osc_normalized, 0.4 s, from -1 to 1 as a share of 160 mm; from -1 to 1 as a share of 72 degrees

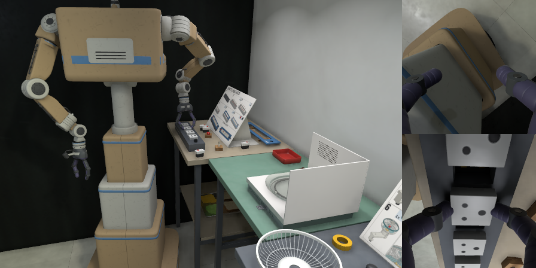R 258 -300 918, -24 -9 -97, 26 -97 3, 37, tips 0 -24 144, 0 30 146. L -56 226 756, -18 -2 -98, 53 84 -11, 58, tips 0 38 146, 0 -37 147. Base. Camera -1364 -357 1454, 94 -2 -34, -1 -100 1

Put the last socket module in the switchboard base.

[0.010, -0.010, 0.078, -0.003, 0.002, 0.002, 0.65, 0.000, 0.000, 0.000, 0.000, 0.000, 0.000, 0.007, -0.006, 0.002, 0.000, 0.000, 0.000, 0.07, 0.000, 0.000, 0.000, 0.000, 0.000, 0.000, 0.000, 0.000, 0.000]
